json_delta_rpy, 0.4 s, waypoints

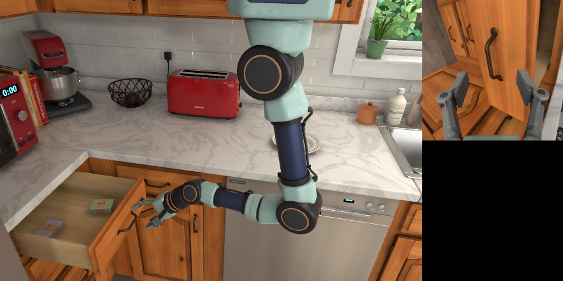R 370 -46 79, 80 2 -60, 60 -10 80, 70. Camera -15 637 800, 19 -85 -50, -98 -22 1

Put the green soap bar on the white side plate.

{"arm": {"position": {"x": 18.8, "y": -14.8, "z": 62.9}, "rotation": {"roll": 12.4, "pitch": 8.9, "yaw": -6.5}}}
